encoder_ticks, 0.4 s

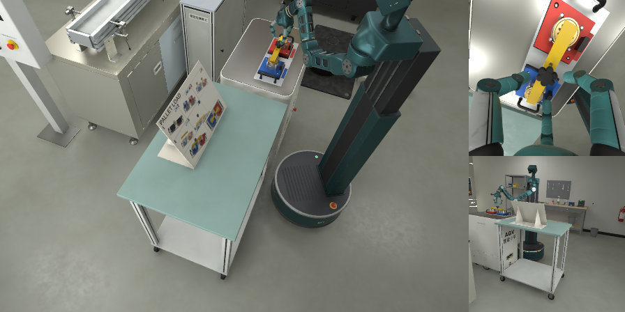R joints 78 51 88 28 -103 150, 245 -526 1028, 1 -6 -100, -84 54 -4, 64, tips 0 -40 152, 35 20 152, -35 20 152. Torso joints 636. Base. Camera 781 945 2128, -12 -54 -83, -99 15 5
2934,2624,3054,2365,874,3749,64,0,-40,152,35,20,152,-35,20,152,636,0,0,2048

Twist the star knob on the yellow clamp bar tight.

2943,2597,3254,2385,850,3770,75,0,-46,152,40,23,152,-40,22,152,636,0,0,2048
